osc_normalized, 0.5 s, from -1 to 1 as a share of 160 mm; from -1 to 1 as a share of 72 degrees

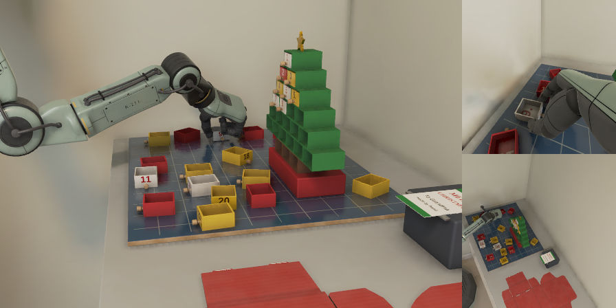R 626 231 35, -2 57 -82, 100 4 0, 22, tips 19 27 148, 20 85 149, 8 52 86, -13 48 76. Base. Camera 380 -938 363, 22 93 -31, 97 -23 -1

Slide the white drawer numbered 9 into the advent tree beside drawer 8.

[-0.021, -0.320, 0.311, 0.027, -0.006, -0.201, 0.87, 0.006, 0.003, -0.002, 0.000, 0.000, 0.000, 0.001, 0.004, -0.035, 0.000, 0.007, -0.025, 0.000, 0.000, 0.000]
